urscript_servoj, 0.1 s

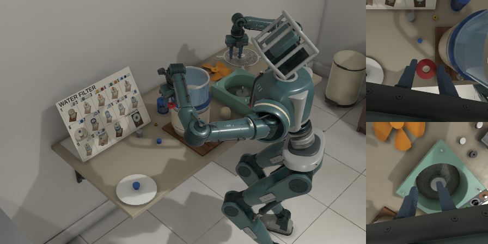R joints 109 87 -92 118 -81 105 -88, 339 -398 927, 0 0 -100, -87 -50 -1, 37. L joints 103 45 -80 101 98 -92 18, 485 167 990, 20 -17 -97, -63 -78 0, 39. Torso joints 268. Base. Camera -133 1730 2297, 26 -72 -64, -94 -34 0
servoj([1.9056, 1.5205, -1.5994, 2.0668, -1.4079, 1.8254, -1.5272]) # right
rq_move(170) # right
servoj([1.7991, 0.7866, -1.3986, 1.7565, 1.7155, -1.6131, 0.3213]) # left
rq_move(165) # left
set_torso([0.268])
set_base([0.000, 0.000, 0.0000])

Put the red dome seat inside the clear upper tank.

servoj([1.9054, 1.5209, -1.5997, 2.0663, -1.4081, 1.8246, -1.5283]) # right
servoj([1.8857, 0.6906, -1.3622, 1.6746, 1.7554, -1.7036, 0.4422]) # left
rq_move(174) # left
set_base([0.000, 0.000, 0.0001])
